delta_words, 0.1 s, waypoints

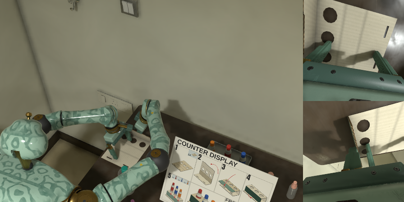R -124 1599 1307, -30 94 19, -50 1 -86, 0. L -205 1633 1236, 23 96 -13, -51 0 -86, 110. Base. Camera 1650, -3 73 68, 100 4 0

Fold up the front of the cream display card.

R left 5 down 2 near 9 tipnear 1 open 1 L right 1 down 11 away 1 ccw 1 open 1 B500500500
